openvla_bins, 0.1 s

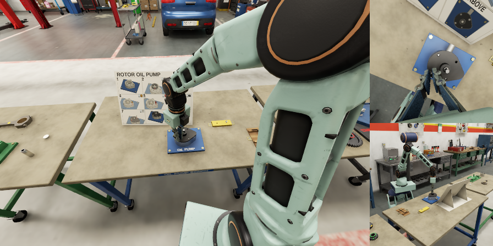R -30 67 639, 0 67 74, 68 -55 49, 8. Base. Head 12 48. Camera 601, 0 -67 -74

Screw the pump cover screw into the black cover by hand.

128 128 128 128 128 128 34 128 128 128 128 128
